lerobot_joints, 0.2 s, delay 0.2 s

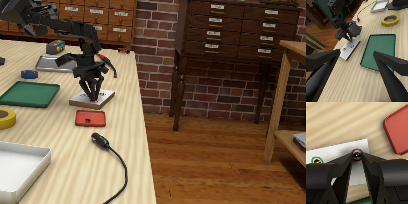R joints 47 45 57 -10 76 -97, 463 -86 31, 15 -9 -99, -56 -83 -1, 15. L joints 41 -13 132 81 25 59, 315 139 190, 31 -81 -49, -91 -11 -39, 66. Camera 283 -1349 422, 27 92 -29, 96 -25 10
{"right_j1.pos": 47.2, "right_j2.pos": 45.5, "right_j3.pos": 56.9, "right_j4.pos": -10.0, "right_j5.pos": 75.8, "right_j6.pos": -96.7, "right_grip.pos": 22, "left_j1.pos": 40.9, "left_j2.pos": -13.2, "left_j3.pos": 131.6, "left_j4.pos": 80.6, "left_j5.pos": 24.6, "left_j6.pos": 58.7, "left_grip.pos": 100}

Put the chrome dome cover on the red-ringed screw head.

{"right_j1.pos": 45.8, "right_j2.pos": 41.8, "right_j3.pos": 63.3, "right_j4.pos": -3.9, "right_j5.pos": 75.1, "right_j6.pos": -57.0, "right_grip.pos": 20, "left_j1.pos": 40.9, "left_j2.pos": -13.2, "left_j3.pos": 131.6, "left_j4.pos": 80.6, "left_j5.pos": 24.6, "left_j6.pos": 58.7, "left_grip.pos": 100}
